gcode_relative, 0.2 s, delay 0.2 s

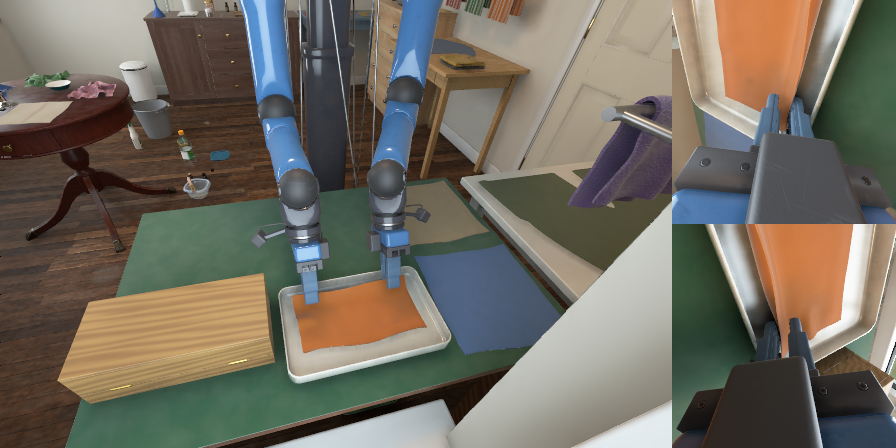R 638 -215 31, 46 -1 -89, 89 -1 46, 14. L 641 -37 30, 46 0 -89, -89 1 -46, 14. Base. Camera 1011 -275 569, -71 21 -67, 25 97 3

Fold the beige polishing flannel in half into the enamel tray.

T1 G91 G1 X-1.2 Y0.1 Z3.6
T2 G91 G1 X-0.2 Y-0.5 Z3.8 A0.1 B0.5 C0.5 S13.8
